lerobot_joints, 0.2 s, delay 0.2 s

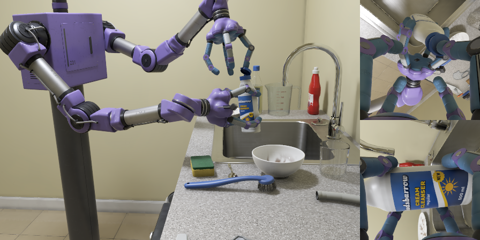R joints 35 -6 68 -132 62 -51, 837 12 144, 62 78 -13, -50 25 -83, 104, tips 0 -63 178, 64 -3 178, -3 60 178, -56 4 178. L joints 66 -17 65 64 -147 -83, 767 23 285, 27 -27 -92, 91 37 16, 84, tips 0 52 179, 52 0 179, 0 -52 179, -52 0 179. Camera 1146 -1214 444, -42 87 -26, 91 42 -4
{"right_j1.pos": 34.7, "right_j2.pos": -6.5, "right_j3.pos": 68.3, "right_j4.pos": -132.1, "right_j5.pos": 62.0, "right_j6.pos": -51.1, "right_grip.pos": 53, "right_thumb_x.pos": 0.0, "right_thumb_y.pos": -63.4, "right_thumb_z.pos": 178.0, "right_index_x.pos": 64.2, "right_index_y.pos": -2.7, "right_index_z.pos": 178.4, "right_middle_x.pos": -3.3, "right_middle_y.pos": 60.0, "right_middle_z.pos": 177.9, "right_ring_x.pos": -56.2, "right_ring_y.pos": 4.2, "right_ring_z.pos": 177.8, "left_j1.pos": 66.0, "left_j2.pos": -16.6, "left_j3.pos": 65.0, "left_j4.pos": 64.4, "left_j5.pos": -147.0, "left_j6.pos": -83.4, "left_grip.pos": 43, "left_thumb_x.pos": 0.0, "left_thumb_y.pos": 52.1, "left_thumb_z.pos": 178.8, "left_index_x.pos": 51.8, "left_index_y.pos": 0.0, "left_index_z.pos": 178.7, "left_middle_x.pos": 0.0, "left_middle_y.pos": -51.8, "left_middle_z.pos": 178.7, "left_ring_x.pos": -51.8, "left_ring_y.pos": 0.0, "left_ring_z.pos": 178.7}

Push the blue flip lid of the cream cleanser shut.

{"right_j1.pos": 34.6, "right_j2.pos": -6.5, "right_j3.pos": 68.6, "right_j4.pos": -132.4, "right_j5.pos": 62.1, "right_j6.pos": -50.9, "right_grip.pos": 45, "right_thumb_x.pos": 0.0, "right_thumb_y.pos": -45.6, "right_thumb_z.pos": 174.4, "right_index_x.pos": 38.1, "right_index_y.pos": 16.1, "right_index_z.pos": 170.4, "right_middle_x.pos": 14.6, "right_middle_y.pos": 33.0, "right_middle_z.pos": 169.9, "right_ring_x.pos": -33.1, "right_ring_y.pos": -15.8, "right_ring_z.pos": 169.8, "left_j1.pos": 64.1, "left_j2.pos": -18.2, "left_j3.pos": 66.1, "left_j4.pos": 61.9, "left_j5.pos": -145.9, "left_j6.pos": -84.2, "left_grip.pos": 43, "left_thumb_x.pos": 0.0, "left_thumb_y.pos": 52.0, "left_thumb_z.pos": 178.8, "left_index_x.pos": 51.4, "left_index_y.pos": 0.0, "left_index_z.pos": 179.3, "left_middle_x.pos": 0.0, "left_middle_y.pos": -51.3, "left_middle_z.pos": 179.3, "left_ring_x.pos": -51.3, "left_ring_y.pos": 0.0, "left_ring_z.pos": 179.3}
